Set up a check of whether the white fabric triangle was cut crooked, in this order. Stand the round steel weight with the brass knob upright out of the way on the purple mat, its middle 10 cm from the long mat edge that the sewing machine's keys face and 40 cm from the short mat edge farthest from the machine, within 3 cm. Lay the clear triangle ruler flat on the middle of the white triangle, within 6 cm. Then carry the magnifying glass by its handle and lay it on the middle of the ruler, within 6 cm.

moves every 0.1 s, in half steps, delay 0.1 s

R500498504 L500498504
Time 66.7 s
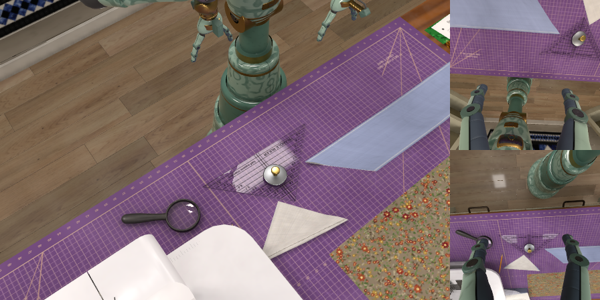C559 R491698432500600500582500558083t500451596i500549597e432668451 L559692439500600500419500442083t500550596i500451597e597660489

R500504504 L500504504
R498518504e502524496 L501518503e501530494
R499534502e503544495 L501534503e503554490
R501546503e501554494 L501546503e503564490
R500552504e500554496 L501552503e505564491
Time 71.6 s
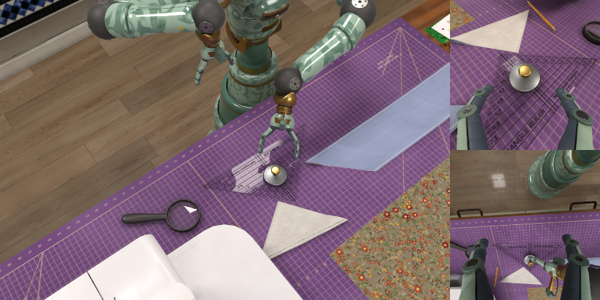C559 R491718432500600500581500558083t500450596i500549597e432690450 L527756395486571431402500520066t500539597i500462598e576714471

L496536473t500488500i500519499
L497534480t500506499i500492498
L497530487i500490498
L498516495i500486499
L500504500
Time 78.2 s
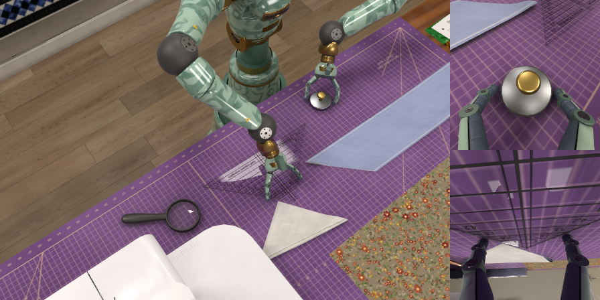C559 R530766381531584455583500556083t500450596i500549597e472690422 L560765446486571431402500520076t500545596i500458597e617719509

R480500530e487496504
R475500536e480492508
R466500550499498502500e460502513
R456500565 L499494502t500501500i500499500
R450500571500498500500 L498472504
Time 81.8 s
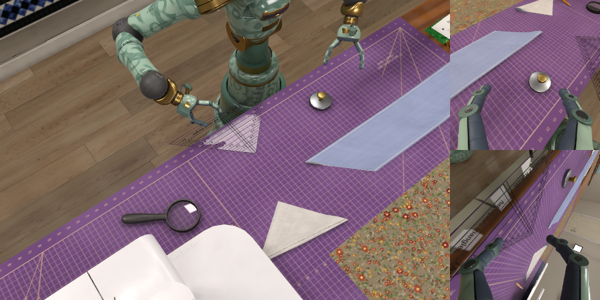C559 R484753426580559487560421510050t500469597i500530597e430740492 L572740455486571431402500520080t500546596i500455597e623699527

R451510525521510477500
R465528520516508486500
R479546514510504494500
R490554506e506508505
R496550503501500503500
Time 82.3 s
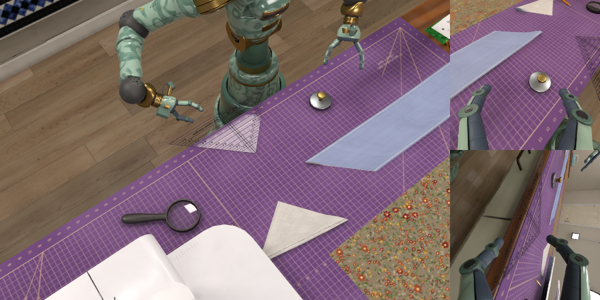C559 R475761431587549489548413494050t500469597i500530597e433743498 L572740455486571431402500520080t500546596i500455597e623699527

R499530502
R501510503
hold
hold
R512498499t500506500i500494500
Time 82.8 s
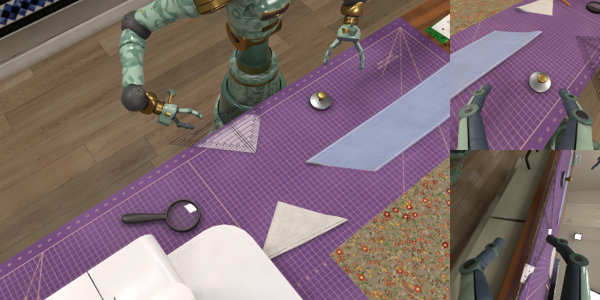C559 R474767431586550489549413494050t500469597i500530597e433744498 L572740455486571431402500520080t500546596i500455597e623699527

R526498498t500512500i500488500
R533500497t500512500i500488500
R531500496t500507500i500494500
R530498498t500510497i500484496
R526498498t500504500i500496500
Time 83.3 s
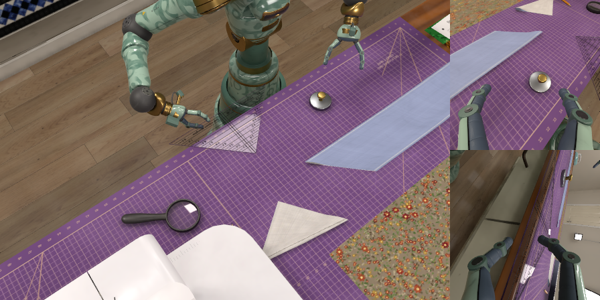C559 R481767429586550489550413494027t500481597i500519597e434745496 L572740455486571431402500520080t500546596i500455597e623699527

R515500501t500511497i500485495
Rt500499501i500503501
hold
R499498502t500502501i500500502
Rt500503501i500498501
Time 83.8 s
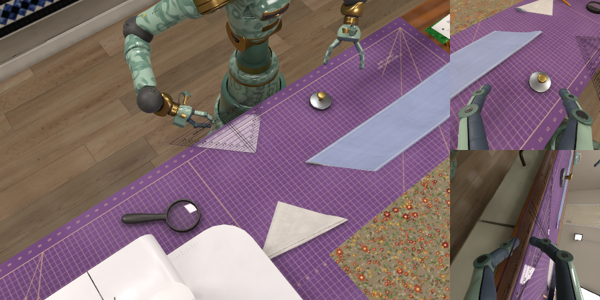C559 R484767429586550489550413494016t500486596i500513596e434746496 L572740455486571431402500520080t500546596i500455597e623699527

Rt500504500
Rt500505500i500496500
Rt500505500i500495500
Rt500499500
Rt500498500i500495500
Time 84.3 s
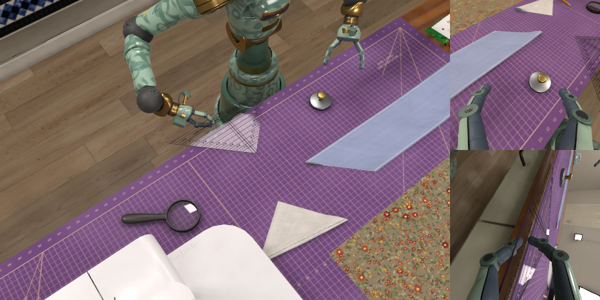C559 R484767429586550489550413494004t500492597i500507597e434746496 L572740455486571431402500520080t500546596i500455597e623699527

Rt500507497i500491496
Rt500521489i500476483
Rt500529478i500467466
R501494503t500529475i500465459
R504474502498500495500i500465458
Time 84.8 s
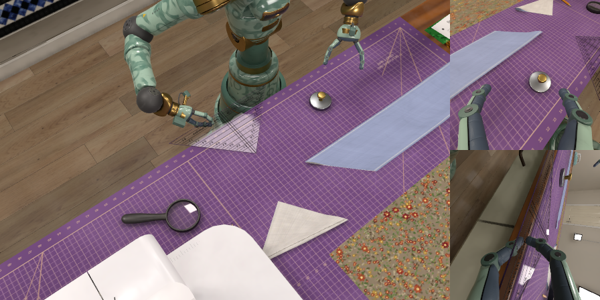C559 R484766429586549489549413494000t500495596i500505596e434746496 L572740455486571431402500520080t500546596i500455597e623699527

R509452500499500488500t500528476
R515440497499500484500t500527477i500465459
R520436492496502482500t500526478
R526434489496506478500
R531432484496508473500
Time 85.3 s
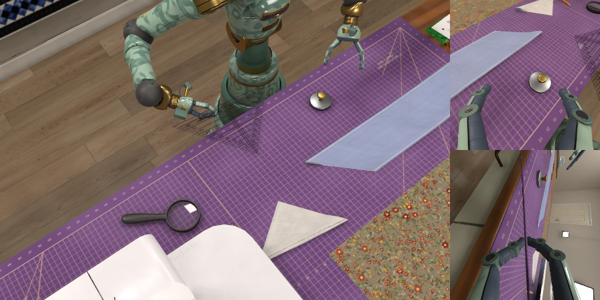C559 R489751427593535486535406495000t500498594i500505596e435747494 L572740455486571431402500520080t500546596i500455597e623699527

R530440486495508475500t500523481i500465458
R523454489497506480500t500521484e505506487
R512474495t500520485i500464455e500500491
R503490499500502496500
R499498502i500464454
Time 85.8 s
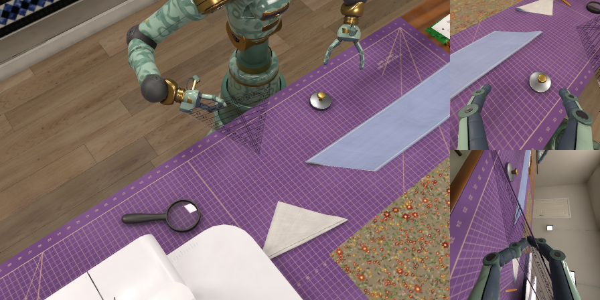C559 R494741424596521481521402496000t500499593i500506597e437749491 L572740455486571431402500520080t500546596i500455597e623699527

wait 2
Ri500464453
hold
R499500502
hold
Rt500520486i500465452
hold
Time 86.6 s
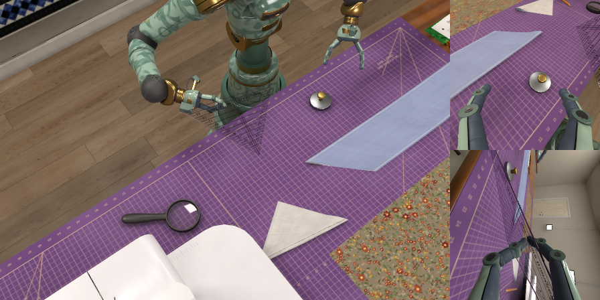C559 R494741424596521481520402496000t500499593i500506597e437749491 L572740455486571431402500520080t500546596i500455597e623699527

R501498503
R508498488500504500500
R520498465500512500500
R532498442500522500500
R542498427500528500500
R546496418500532500500
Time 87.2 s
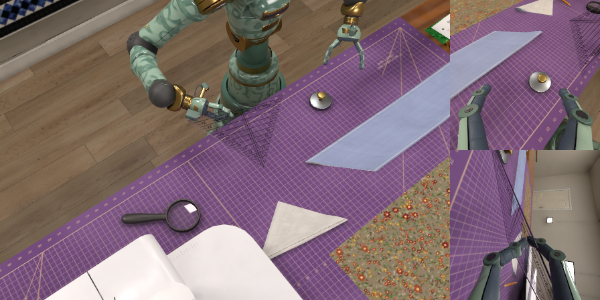C559 R501741412592521467520402492000t500499593i500506597e437750482 L572740455486571431402500520080t500546596i500455597e623699527

R548496415498532499500t500519486i500465451
R549498413500532500500
R551498414500532500500
R550496415500532500500
R547496416500534500500t500519487i500465450
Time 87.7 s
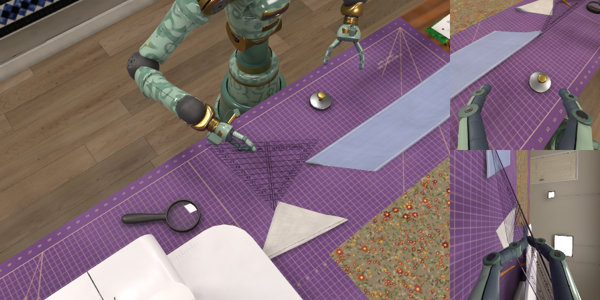C559 R514741388579521442517402487000t500499593i500506597e442748461 L572740455486571431402500520080t500546596i500455597e623699527

R548496415500534500500
R549496413500534500500e611542445
R545498422497530501500e611534454
R539506437497524501500i500466448
R525520459502518501500
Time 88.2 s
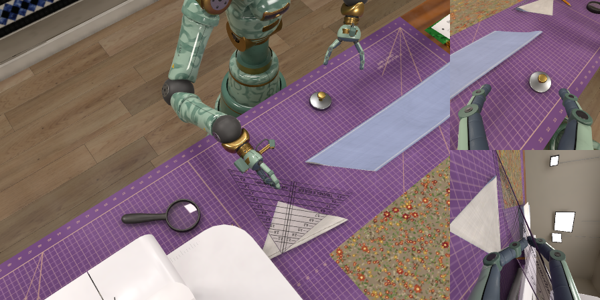C559 R526742365559521422513402484000t500499593i500505597e468757448 L572740455486571431402500520080t500546596i500455597e623699527

R510534485505508503500
R495538504512502508500
R489532512520500514500t500518488i500466449
R490526515526500520500
R490524515528500521500t500520486i500467449
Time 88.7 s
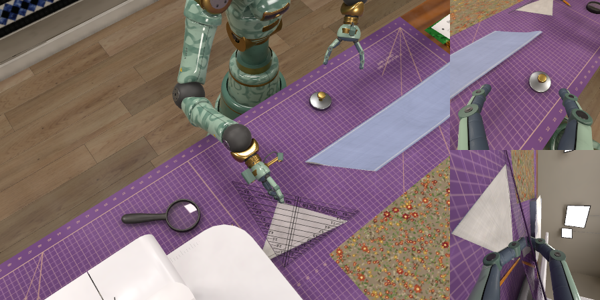C559 R526751365553537424522407470000t500497595i500504596e470757447 L572740455486571431402500520080t500546596i500455597e623699528

R491526513529500522500
R492526512529500522500t500523483i500468453
R494524508528500519500t500514492i500476480
R495522509528500519500t500501499i500500501
R496520507525500517500t500500499i500503501
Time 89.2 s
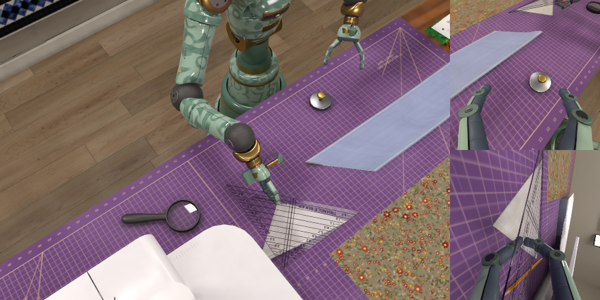C559 R524759368544565438538424447000t500493597i500503594e470753442 L572740455486571431402500520080t500546596i500455597e623699527

R497516505520500514500t500499499i500505501
R498510504513500509500t500492499i500511501
R498502504506500505500t500488499i500515501
R494498508t500488499i500515501
R486498520t500491499i500507500
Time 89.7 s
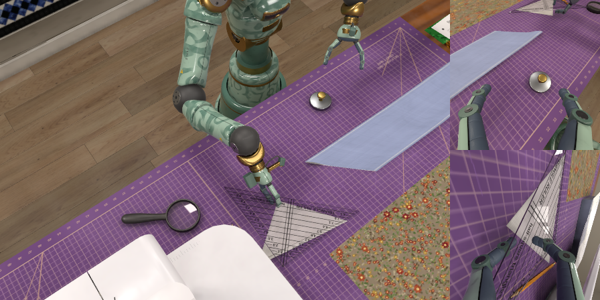C559 R524762369538575445543433439027t500481596i500518596e471751440 L572740455486571431402500520080t500546596i500455597e623699527

R481498528t500494499i500501500
R480498530t500497500
R484498523t500502501
R491498513t500505501
hold
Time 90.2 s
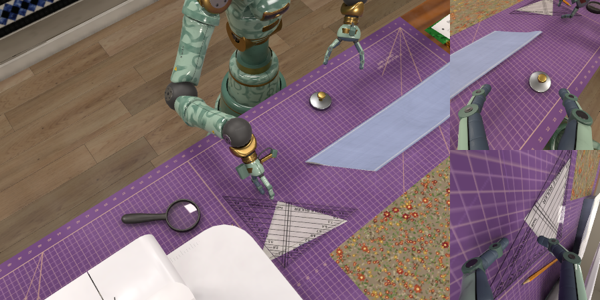C559 R519761374538574445543433439031t500477596i500519596e466752443 L572740455486571431402500520080t500546596i500455597e623699527

hold
hold
R488472514
R474448525502500501500t500497500i500503500
R443450518507504508500
R416466502513510518500
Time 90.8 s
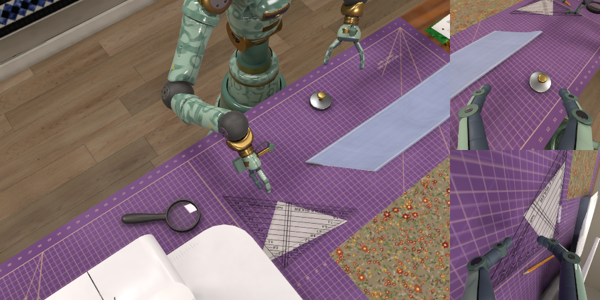C559 R516755377537576446544434438030t500479596i500520596e461749443 L572740455486571431402500520080t500546596i500455597e623699527

R401484488518516527500
R398496479520520535500
R397500477524524541500
R398500475526528547500
R400502476523528548500
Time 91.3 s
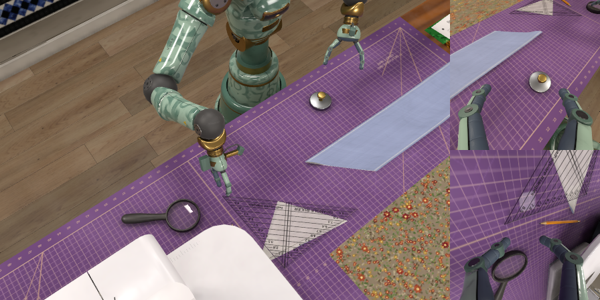C559 R488753372503591458547462420034t500477596i500522596e454737437 L572740455486571431402500520080t500546596i500455597e623699527

R400502476520528548500
R402502477517526545500
R405502479515522541500
R423504483511518535500
R446502488506514528500
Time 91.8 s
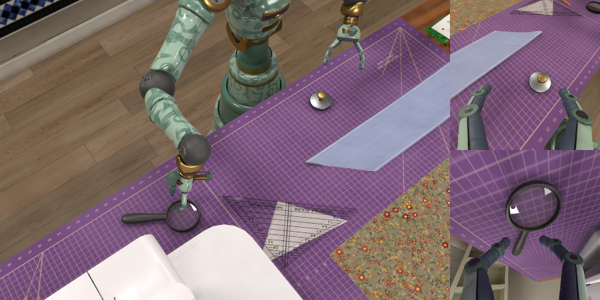C559 R461754366457588479535495407034t500477596i500522596e456729432 L572740455486571431402500520080t500546596i500455597e623699527

R473500495503508517500
hold
R500498504500500500500
hold
R499500502t500501500i500499500
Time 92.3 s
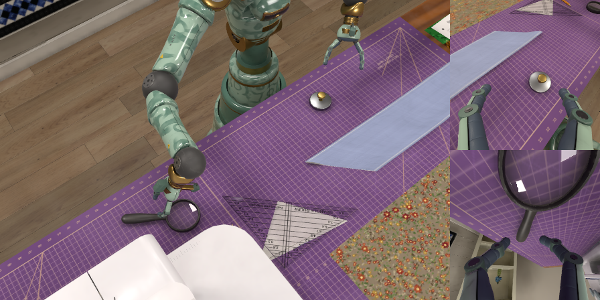C559 R456754365448584484530500405034t500477596i500522596e457728431 L572740455486571431402500520080t500546596i500455597e623699527

R490514497t500507499i500491498
R480530494500498500500t500501500i500499500
R478536495t500508498i500488497
R480532494t500498500i500503501
R482528495t500498501
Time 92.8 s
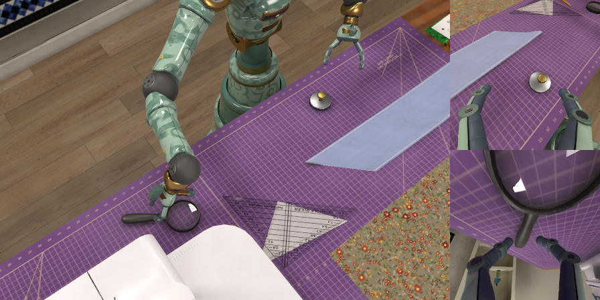C559 R452761363448584483531501405021t500483595i500515595e457730431 L572740455486571431402500520080t500546596i500455597e623699527

R485524499
R490514502
hold
hold
Rt500505500i500496500
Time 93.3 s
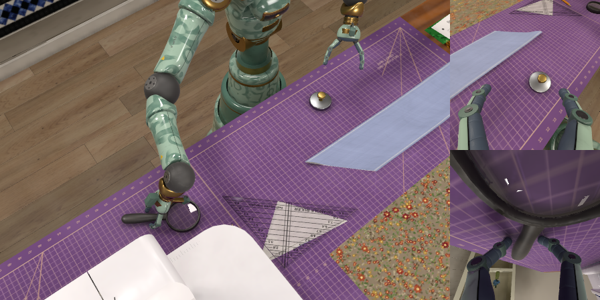C559 R449765362448584483531501405030t500479597i500520596e458730431 L572740455486571431402500520080t500546596i500455597e623699527

hold
Rt500506500i500496500
Rt500506500i500496500
Rt500506500i500496501
Rt500502499i500498500
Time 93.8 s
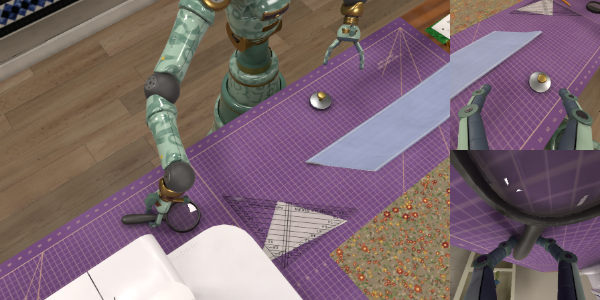C559 R449765362448584483531500405019t500487597i500516597e458730431 L572740455486571431402500520080t500546596i500455597e623699527

Rt500513494i500481492
Rt500524485i500466476
R501494503t500530477i500460463
R501472503
R500450504t500529478i500462465
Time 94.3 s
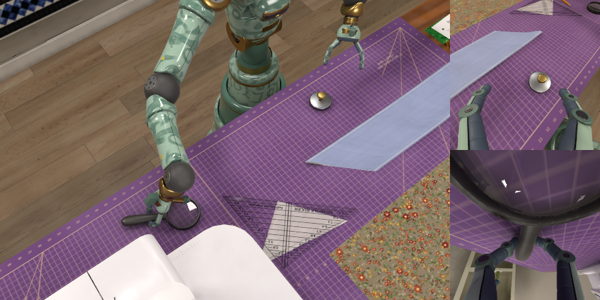C559 R450763362448584483531501405013t500489595i500514596e458730431 L572740454486571431402500520080t500546596i500455597e623699527

R500436504
R500430504t500528479
R501436503
R501450503
R500470504
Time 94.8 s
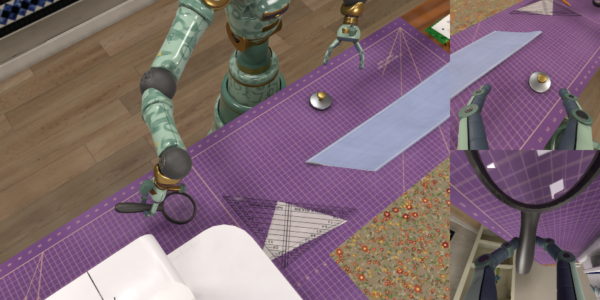C559 R449748362448584483531500405013t500490595i500514596e456724429 L572740454486571431402500520080t500546596i500455597e623699527

R500488504
hold
hold
hold
hold
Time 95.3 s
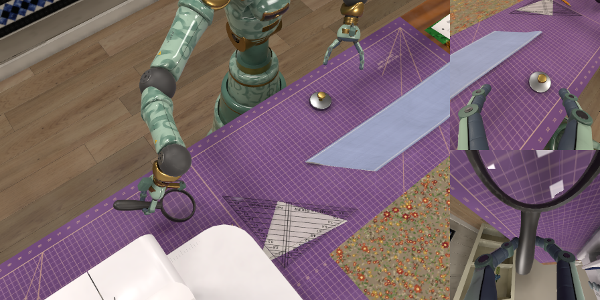C559 R449746362448584483531501405013t500490595i500514596e456724429 L572740454486571431402500520080t500546596i500455597e623699527

hold
R502496505
hold
hold
hold
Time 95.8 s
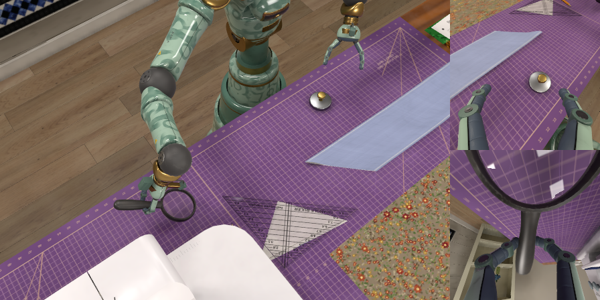C559 R450746362448584483531500405013t500490595i500514596e456724429 L572740455486571431402500520080t500546596i500455597e623699527

R525498508493508492500
R554498514487516482500
R572498517483524476500
R580498519481532470500
R587498520480538465500
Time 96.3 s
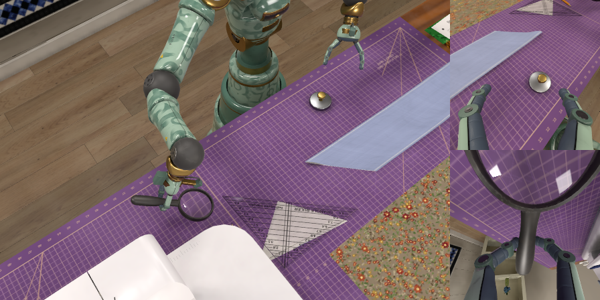C559 R464747364459589481513485402013t500490595i500514596e460728429 L572740455486571431402500520080t500546596i500455597e623699528

R589498519480542460500
R591498515481544459500
R590498512483546458500
R590496508488546458500
R589498505490546459500
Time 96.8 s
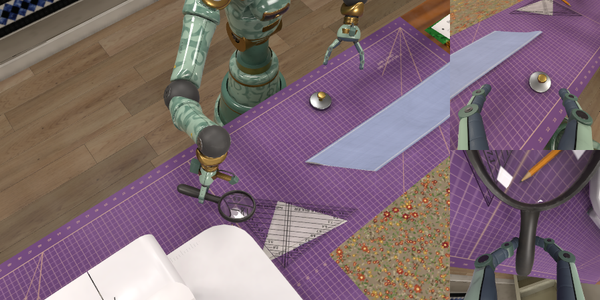C559 R489747367486596478465474410013t500490595i500514596e473736428 L572740455486571431402500520080t500546596i500455597e623699527

R589498501492546458500
R590498499493546456500
R589500496496542460500
R586500494500538464500
R581500494501530471500
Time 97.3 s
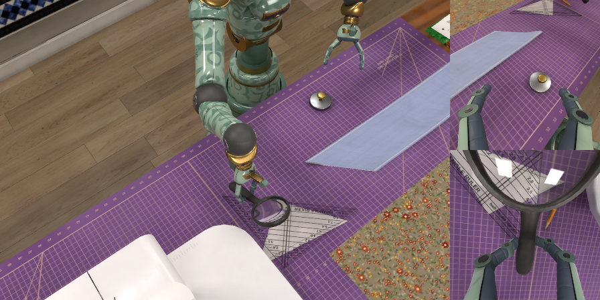C559 R513747366513596474426492433013t500490595i500514596e490739428 L572740455486571431402500520080t500546596i500455597e623699527

R573502494500524478500
R547520491500514487500
R523540485498504495500t500528480i500462464
R512546486494500495500
R508542488488500492500
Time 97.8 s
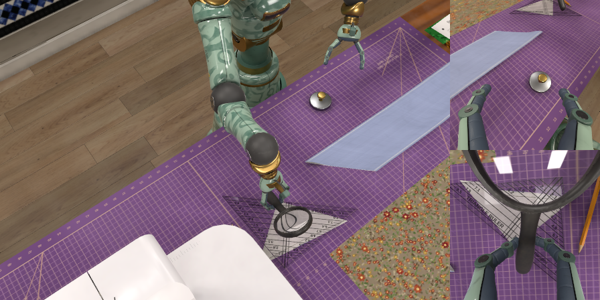C559 R525755362521593471419500442013t500490595i500514596e497740429 L572740455486571431402500520080t500546596i500455597e623699528

R506534492488500492500
R504530497490500493500
R501528498490500493500
R501524498491500495500
R500514500
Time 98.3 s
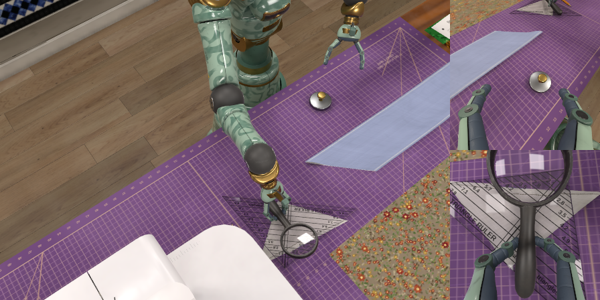C559 R527763360527589463418500442013t500490595i500514596e496746433 L572740455486571431402500520080t500546596i500455597e623699528

hold
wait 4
R497496501
hold
hold
hold
